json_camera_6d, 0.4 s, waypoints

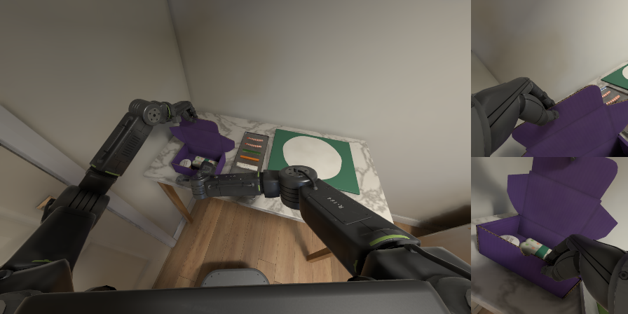R -150 70 709, -30 36 88, 27 -86 44, 0, tips 13 34 104, 18 45 105, 4 44 105, -10 43 102, -23 44 92. L -164 -155 638, 36 37 86, -26 92 -28, 0, tips 13 -31 105, 18 -42 105, 3 -43 103, -11 -42 102, -24 -42 92. Base. Head -2 50. Camera 656, 0 -64 -77
{"right": {"position": [-0.150, 0.070, 0.709], "rotation": [-0.914, -0.372, -0.163, 0.270, -0.857, 0.440], "gripper": 0.000, "thumb": [0.013, 0.034, 0.104], "index": [0.018, 0.045, 0.105], "middle": [0.004, 0.044, 0.105], "ring": [-0.010, 0.043, 0.102], "little": [-0.023, 0.044, 0.092]}, "left": {"position": [-0.164, -0.155, 0.638], "rotation": [0.895, 0.121, -0.429, -0.261, 0.923, -0.284], "gripper": 0.000, "thumb": [0.013, -0.031, 0.105], "index": [0.018, -0.042, 0.105], "middle": [0.003, -0.043, 0.103], "ring": [-0.011, -0.042, 0.102], "little": [-0.024, -0.042, 0.092]}, "base": [0.000, 0.000, 0.000], "head": [-0.030, 0.878]}

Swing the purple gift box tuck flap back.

{"right": {"position": [-0.150, 0.070, 0.708], "rotation": [-0.913, -0.374, -0.162, 0.272, -0.856, 0.439], "gripper": 0.000, "thumb": [0.015, 0.050, 0.097], "index": [0.017, 0.035, 0.101], "middle": [0.004, 0.039, 0.102], "ring": [-0.010, 0.040, 0.100], "little": [-0.022, 0.042, 0.091]}, "left": {"position": [-0.171, -0.130, 0.632], "rotation": [0.872, 0.201, -0.447, -0.213, 0.977, 0.024], "gripper": 0.000, "thumb": [0.015, -0.051, 0.097], "index": [0.017, -0.032, 0.102], "middle": [0.003, -0.042, 0.103], "ring": [-0.010, -0.039, 0.102], "little": [-0.023, -0.041, 0.091]}, "base": [0.000, 0.000, -0.001], "head": [-0.028, 0.878]}
